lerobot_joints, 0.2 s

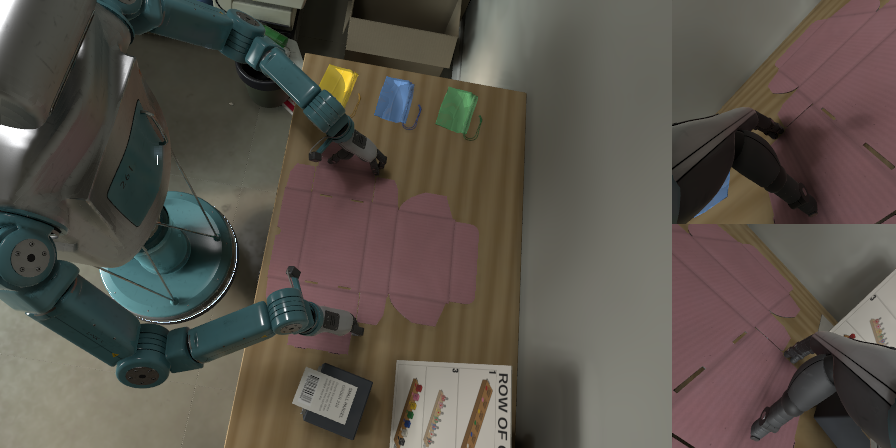R joints 37 23 -28 93 19 -79 27, 567 -216 818, -7 0 -100, 100 0 -7, 96, tips 15 -12 123, 21 106 124, 4 107 125. L joints 47 28 -47 92 24 -76 43, 568 177 819, -7 0 -100, -100 0 7, 96, tips 15 12 123, 21 -106 124, 4 -107 125. Torso joints 293. Base. Camera 511 -346 1919, 3 31 -95, 99 15 8
{"right_j1.pos": 37.1, "right_j2.pos": 23.1, "right_j3.pos": -28.1, "right_j4.pos": 92.8, "right_j5.pos": 18.7, "right_j6.pos": -78.7, "right_j7.pos": 27.5, "right_grip.pos": 100, "right_thumb_x.pos": 15.0, "right_thumb_y.pos": -12.1, "right_thumb_z.pos": 123.1, "right_index_x.pos": 21.2, "right_index_y.pos": 105.7, "right_index_z.pos": 124.2, "right_middle_x.pos": 4.0, "right_middle_y.pos": 106.8, "right_middle_z.pos": 125.1, "left_j1.pos": 46.8, "left_j2.pos": 27.7, "left_j3.pos": -46.8, "left_j4.pos": 91.7, "left_j5.pos": 23.9, "left_j6.pos": -76.2, "left_j7.pos": 42.6, "left_grip.pos": 100, "left_thumb_x.pos": 15.2, "left_thumb_y.pos": 12.0, "left_thumb_z.pos": 123.1, "left_index_x.pos": 21.2, "left_index_y.pos": -105.7, "left_index_z.pos": 124.2, "left_middle_x.pos": 4.0, "left_middle_y.pos": -107.0, "left_middle_z.pos": 125.1, "t1.pos": 292.7, "forward.pos": 0.0, "left.pos": 0.0, "turn_left.pos": 0.0}

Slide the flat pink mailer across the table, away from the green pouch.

{"right_j1.pos": 34.3, "right_j2.pos": 24.1, "right_j3.pos": -27.9, "right_j4.pos": 97.8, "right_j5.pos": 18.0, "right_j6.pos": -80.7, "right_j7.pos": 29.1, "right_grip.pos": 100, "right_thumb_x.pos": 15.0, "right_thumb_y.pos": -12.0, "right_thumb_z.pos": 123.1, "right_index_x.pos": 21.2, "right_index_y.pos": 105.6, "right_index_z.pos": 124.3, "right_middle_x.pos": 4.0, "right_middle_y.pos": 106.3, "right_middle_z.pos": 125.3, "left_j1.pos": 44.3, "left_j2.pos": 29.4, "left_j3.pos": -46.7, "left_j4.pos": 96.9, "left_j5.pos": 23.0, "left_j6.pos": -78.2, "left_j7.pos": 44.7, "left_grip.pos": 100, "left_thumb_x.pos": 15.2, "left_thumb_y.pos": 12.0, "left_thumb_z.pos": 123.1, "left_index_x.pos": 21.2, "left_index_y.pos": -105.7, "left_index_z.pos": 124.2, "left_middle_x.pos": 4.1, "left_middle_y.pos": -106.2, "left_middle_z.pos": 125.3, "t1.pos": 292.7, "forward.pos": 0.0, "left.pos": 0.0, "turn_left.pos": 0.0}
